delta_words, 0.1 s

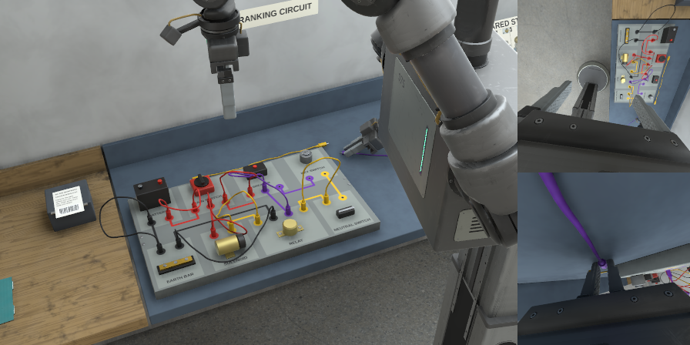R 224 1119 1475, -76 64 9, -12 0 -99, 14. L -86 546 904, 0 100 0, -12 0 99, 110. Base. Camera 1135, -3 63 78, 100 5 0

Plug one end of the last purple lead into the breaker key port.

R right 0 close 14 L right 0 B500500500
